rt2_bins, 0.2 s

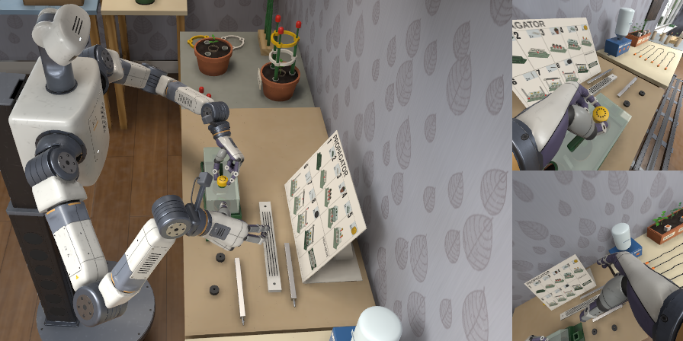R 543 -328 1243, 29 77 -57, 86 -47 -19, 96, tips 15 -12 123, 24 105 124, 6 106 125, -10 40 66, -21 39 60. L 479 83 945, -26 -61 -75, -92 39 0, 18, tips 15 -23 124, 15 -67 125, 7 -45 62, -10 -43 56, -22 -41 51. Camera 522 -1214 2295, 3 71 -71, 100 2 7

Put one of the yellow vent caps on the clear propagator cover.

0 128 128 128 128 128 128 0 128 128 128 128 128 128 128 128 128 128 128 128 128 128 128 128 128 124 128 128 128 248 128 128 128 128 128 128 128 128 128 128 128 128 128 128 128
